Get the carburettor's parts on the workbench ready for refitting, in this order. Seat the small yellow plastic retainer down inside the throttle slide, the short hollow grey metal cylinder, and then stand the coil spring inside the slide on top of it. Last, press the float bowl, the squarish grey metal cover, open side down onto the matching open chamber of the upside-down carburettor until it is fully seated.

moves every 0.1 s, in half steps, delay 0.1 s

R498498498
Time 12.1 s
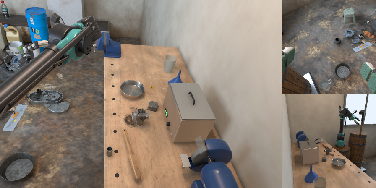C542 R413623435419554522547537580116

R502496498500498494500
R508496496499494486500
R514494497497490474500
R520490497496484462500
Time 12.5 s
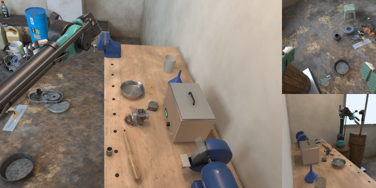C542 R415623435422560520547535581116

R526488495496480454500
R530488495494478448500
R530488493494478446500
R532486495494478444500
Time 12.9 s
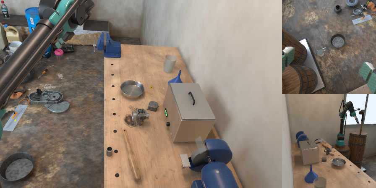C542 R421621435446584507545522587116

R534486493494476444500
R532486493494476444500
R532486495494478444500
R532484495494478444500
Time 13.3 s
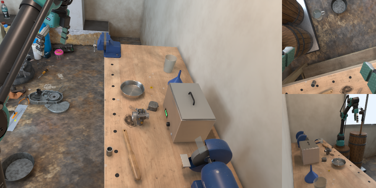C542 R428619434482598497535509593116

R534484495494476444500
R532484493494476444500
R528486495496480450500
R524486495496484458500
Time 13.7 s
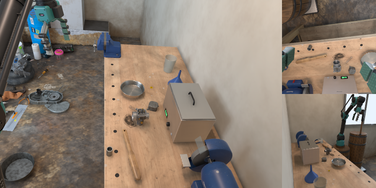C542 R435616433523597493521502598116

R518490495497488468500
R510492496499492478500
R506494498498496488500
hold
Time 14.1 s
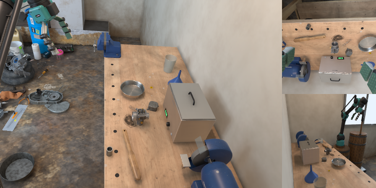C542 R439614433543590494514500599116

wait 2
R498498496
hold
R498496494
R498496494
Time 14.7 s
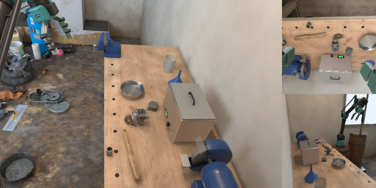C542 R439614433543590494514500599116

hold
R498498496
hold
R500498498500498500460
R512500506500498500460
R525504517500496500460
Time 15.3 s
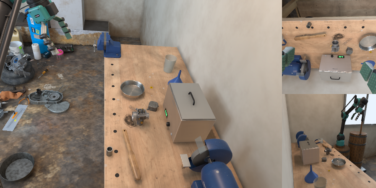C542 R439614433543590494513500599116

R543510532500492500500
R556514544502490500460
R570518555502488498460
R576522559500488498460
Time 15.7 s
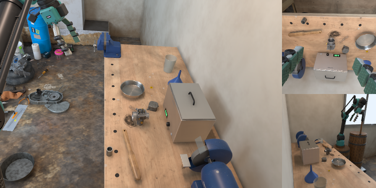C542 R447616439543590496508500600086

R578528561500486498460
R578534559502484500460
R574542555502480500460
R572550553502478498462
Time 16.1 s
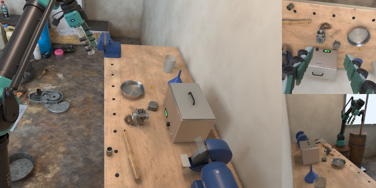C542 R464623453543590500498501600054

R568556553502478498500
R566560551502478498500
R564562551500476498500
R562562549500476500500
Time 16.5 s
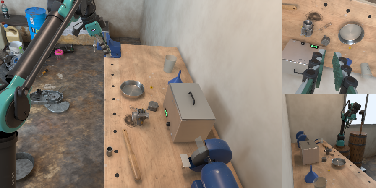C542 R479635464543590508482500598016

R562562549502478500500
R564562549502478500500
R564562549502476498500
R564562549502476500500
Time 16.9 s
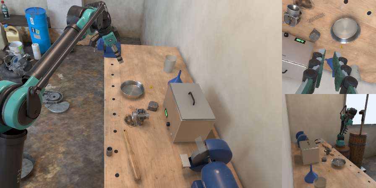C542 R493649475541590515466500594016

R562562549500478500500
R564562549500478500500
R562560549502476498500
R564560547502478498500
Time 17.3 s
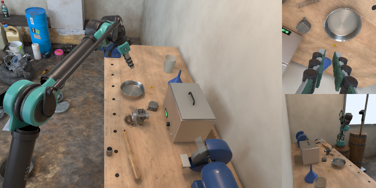C542 R507663486538590521451500587016

R562560549502478500500
R564562549500478500500
R564562549500478500500
R562562549502476500500
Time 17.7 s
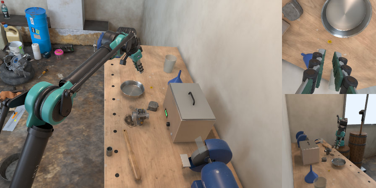C542 R521677497534590528437500578016

R562562549502476500500
R562562547502478498500
R554568544502478498500
R546574540500478500500
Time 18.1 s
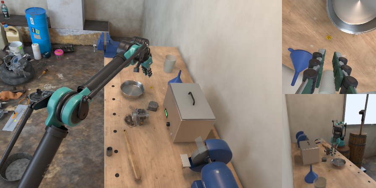C542 R535692508529590533425500566016

R533570531500480500500
R521562521502484500500
R508542510502488498500
R502524504500492498500
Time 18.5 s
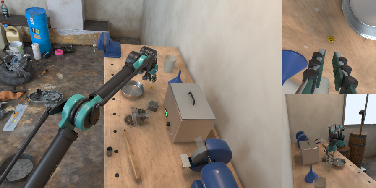C542 R543707515524590537416500554016

R498508502
hold
R498496498
hold
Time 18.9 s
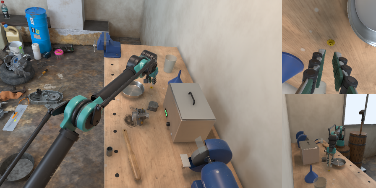C542 R543711516523589538414501551016

hold
hold
R498494500
R498492500
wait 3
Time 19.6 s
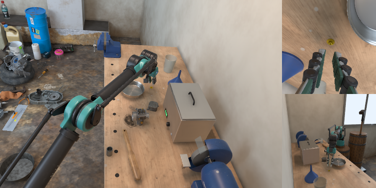C542 R543711516523589538414501551016

R500496498502492500500
R500496498500480500500
R502496496500468500500
R502500498500460500500
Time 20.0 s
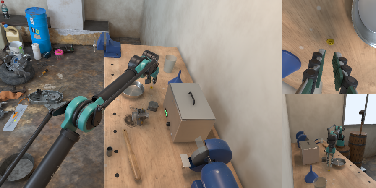C542 R543711516519589540409501542016

R506512502502462500500
R506526510500470502500
R504532512500484502500
R504530512
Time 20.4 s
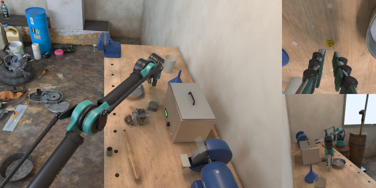C542 R544715518508590544402500519016

R500524506
R500516502500500500492
R498504498
hold
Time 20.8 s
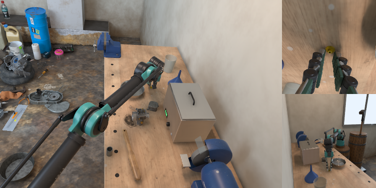C542 R545720519508589544402500518016

hold
hold
hold
hold
R498496498500500498497
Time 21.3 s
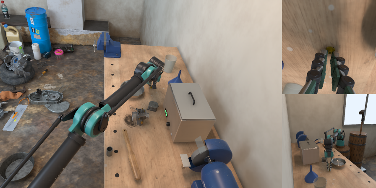C542 R545720519508590544402500518008

R498494498
R498478498
R496458494
R489442474
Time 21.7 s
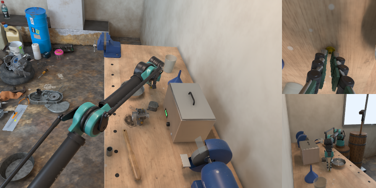C542 R545719519509589544402500518008

R480434451
R471436427
R464444412
R460448404
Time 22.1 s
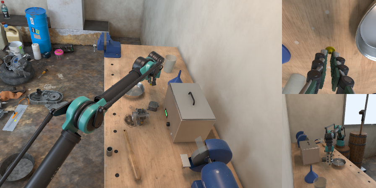C542 R541707510509589544402501518008

R458450404
R458456402
R458460400
R458466398
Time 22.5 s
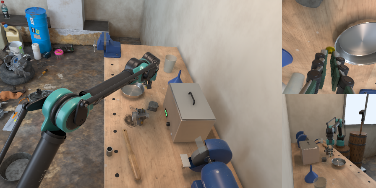C542 R533698490509589544402501519008

R458472398
R458478398
R456482398
R456486396
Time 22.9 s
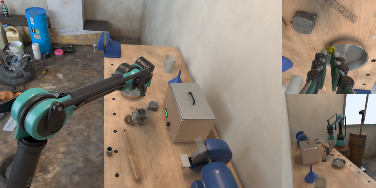C542 R524692469509589545402501519008

R456488394
R456488394
R456488396
R458492396
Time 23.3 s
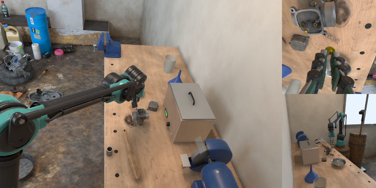C542 R514690447509589545402501519008

R458496396
R456504396
R456512396
R458518398
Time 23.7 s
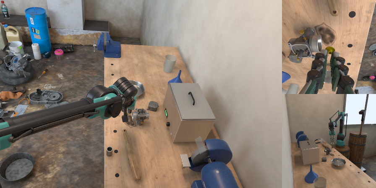C542 R505690425509589544402501519008

R460522400
R458526402
R460530404
R467536421
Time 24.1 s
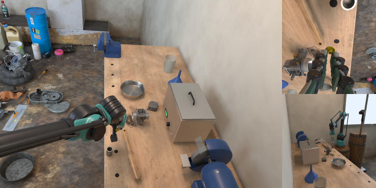C542 R496695403509589545402501518008

R474536441
R485532467
R495524486
R500512498
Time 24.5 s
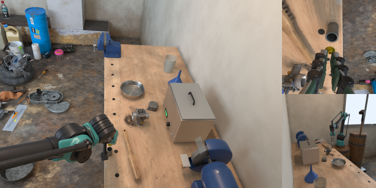C542 R491703390509589545402500518008

R500502500
hold
hold
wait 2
R500500502
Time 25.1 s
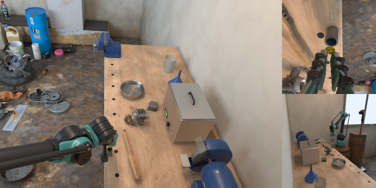C542 R491705390509589544402500518008

hold
hold
hold
R498510500
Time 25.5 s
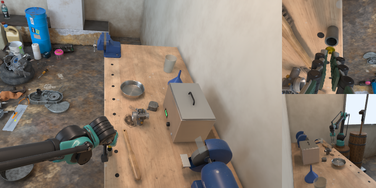C542 R491705390509589544402500518008

R498520498
R500520498
R500516498
R500514500
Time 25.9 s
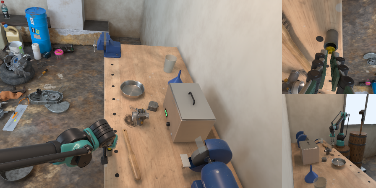C542 R491709390509589544402500518008

R498510500
R498504500
R498500500500500500510
hold
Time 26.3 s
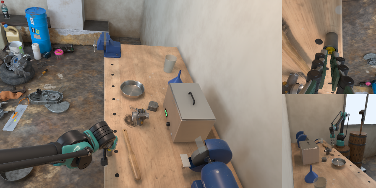C542 R491711390509589544402500518008

hold
hold
hold
hold
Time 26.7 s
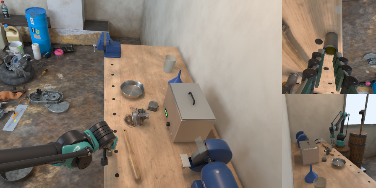C542 R491711390509589544402500518018

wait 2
R500480500498498500522
R502462504494494498500
R507454526484486493500
R512456557474476489500
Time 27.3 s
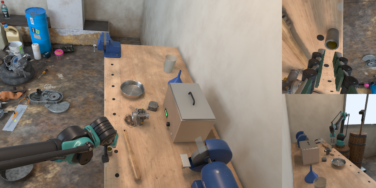C542 R491706391508591541401502515018

R521464583467470485500
R524472597465466485500
R526480603463464484500
R526486603463464482500
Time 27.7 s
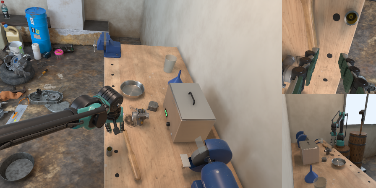C542 R496699409511597520401513491040

R526492603463464482500
R526494603463464482500
R528496603463464484500
R528498603463464484500
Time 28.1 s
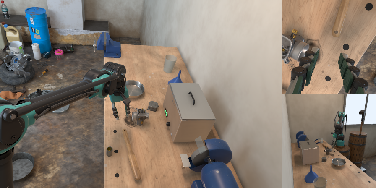C542 R502698431521598496410518460040

R528502603463466482500
R526506603463466482500
R526510601463464482500
R526516595465464483500
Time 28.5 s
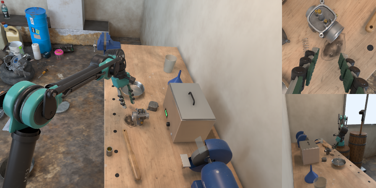C542 R508699454536590476425512434040

R521526573469468485500
R514534549473474487500
R507532524480480489500
R502522506488488494500
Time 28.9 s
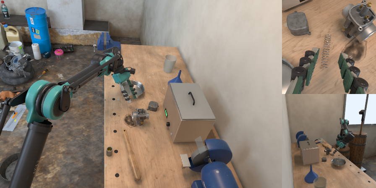C542 R512706468551579466442501418040

R498510498
hold
hold
hold
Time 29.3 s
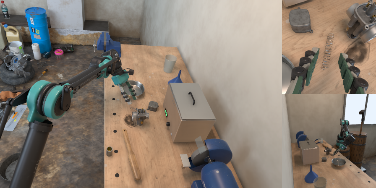C542 R512708469553577465445500416040

hold
hold
R500496496
hold
R500496496
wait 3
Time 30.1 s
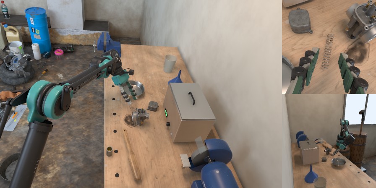C542 R513708468553577465445500416040

R506508492
R514520489
R519530485
R517534487
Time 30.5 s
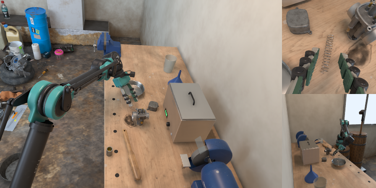C542 R515711467553577465445500416040

R512532488
R506528494
R500522496
R498516498500500500472
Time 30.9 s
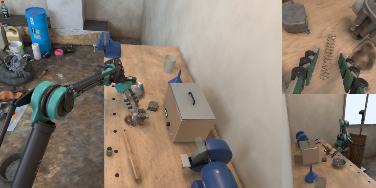C542 R517719465553577465445500416040

R498506498
hold
hold
hold
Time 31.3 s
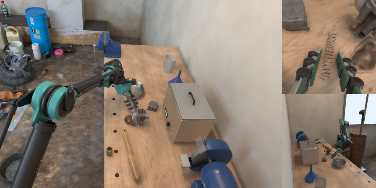C542 R517721465553577465445500416024

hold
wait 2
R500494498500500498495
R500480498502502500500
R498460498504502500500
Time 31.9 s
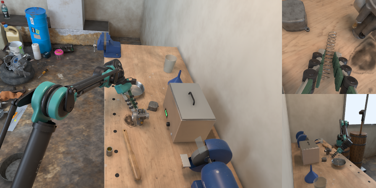C542 R517720465554577465445500416016

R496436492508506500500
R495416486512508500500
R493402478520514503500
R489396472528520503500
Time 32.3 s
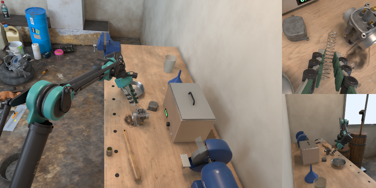C542 R516706464551580467441505419017

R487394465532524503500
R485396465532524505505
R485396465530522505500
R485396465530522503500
